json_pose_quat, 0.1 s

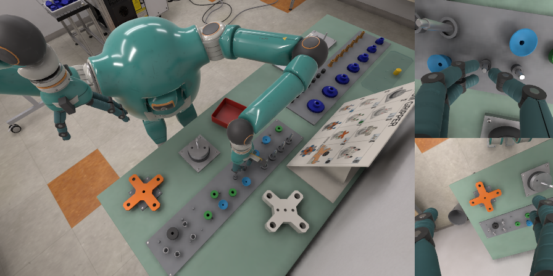R 313 -201 329, 0 0 -100, 0 100 0, 126, tips 0 -75 146, 12 74 147, -12 74 147. L 471 167 40, 5 13 -99, 43 -90 -10, 12, tips 0 15 145, 12 -14 146, -12 -14 146. Base. Camera 703 -40 756, -47 16 -87, 40 91 -5
{"right": {"position": [0.313, -0.201, 0.329], "rotation": [0.001, 0.001, 1.000, 0.000], "gripper": 0.126, "thumb": [0.000, -0.075, 0.146], "index": [0.012, 0.074, 0.147], "middle": [-0.012, 0.074, 0.147]}, "left": {"position": [0.471, 0.167, 0.040], "rotation": [0.059, -0.974, -0.217, -0.039], "gripper": 0.012, "thumb": [0.000, 0.015, 0.145], "index": [0.012, -0.014, 0.146], "middle": [-0.012, -0.014, 0.146]}, "base": [0.000, 0.000, 0.000]}

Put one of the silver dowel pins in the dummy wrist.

{"left": {"position": [0.472, 0.167, 0.038], "rotation": [0.058, -0.974, -0.217, -0.039], "gripper": 0.004, "thumb": [0.000, 0.010, 0.145], "index": [0.012, -0.010, 0.146], "middle": [-0.012, -0.010, 0.146]}}
